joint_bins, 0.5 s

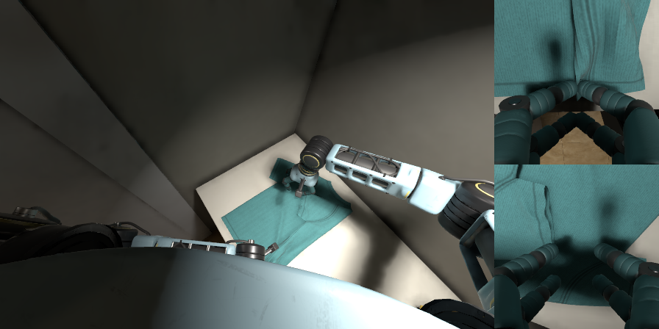R joints 59 33 -91 94 62 -74 -13, 425 -112 76, 0 0 -100, 21 98 0, 34, tips 19 -25 131, 19 25 131, -19 25 131, -19 -25 131. L joints 8 23 -84 114 10 -92 127, 143 12 26, 0 0 -100, -74 -67 0, 0, tips 18 8 128, 19 -7 128, -19 -5 127, -19 5 128. Torso joints 835. Base. Camera 118 12 718, 49 10 -87, 19 -98 0

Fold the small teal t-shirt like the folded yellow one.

128 128 128 128 128 128 128 78 128 128 128 128 128 128 128 128 128 128 128 128 129 131 131 130 130 129 125 59 128 152 138 128 95 145 128 97 144 128 160 145 128 128 128 128
